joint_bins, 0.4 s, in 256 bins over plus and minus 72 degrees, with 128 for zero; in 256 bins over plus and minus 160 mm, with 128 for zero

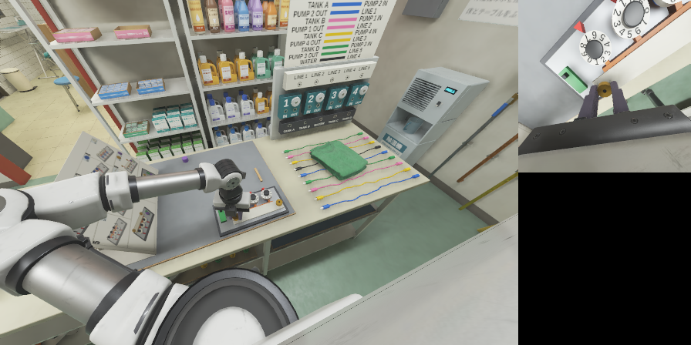R joints -56 106 102 137 88 71 -55, 563 -61 68, 0 0 -100, -42 -91 0, 23. Torso joints 639. Base. Camera 245 -29 630, 64 -24 -73, -36 -93 0

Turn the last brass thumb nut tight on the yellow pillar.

128 126 127 128 128 131 207 35 128 128 128 128
